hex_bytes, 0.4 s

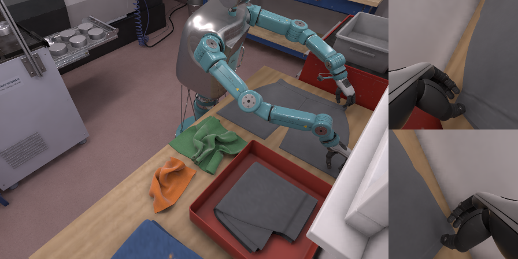R 584 834 557, 1 98 -22, 95 -8 -31, 26, tips 15 26 124, 21 67 125, 4 67 125. L 773 831 952, 22 97 3, -49 8 87, 22, tips 15 -29 125, 21 -65 126, 4 -65 126. Base. Camera 867, 0 74 68, 100 0 0

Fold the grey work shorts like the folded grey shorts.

7F07B87FD8C3965A339957FE7BE8008008468007FF8448017DD82C8087309605D2ACF7FE8378008007CA8007FF7CC800800800800
